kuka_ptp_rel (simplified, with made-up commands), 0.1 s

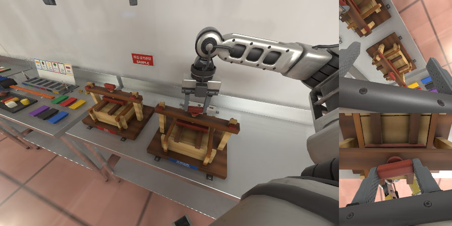R joints 97 65 -86 118 -82 98 87, 376 -262 216, 0 0 -100, -54 -84 0, 55. L joints 152 -14 -136 42 -10 107 -139, 402 -38 504, 0 0 -100, 0 100 0, 110. Torso joints 409. Base. Head -25 42. Camera 116 -36 489, 67 -32 -67, -42 -91 0

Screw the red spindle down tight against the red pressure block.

R: PTP_REL {A1 -0.03, A2 0.00, A3 0.02, A4 0.00, A5 -0.04, A6 0.03, A7 3.72}
R: GRIP(45.0)
L: PTP_REL {A1 -0.04, A2 -0.03, A3 -0.01, A4 -0.07, A5 -0.01, A6 0.03, A7 -0.01}
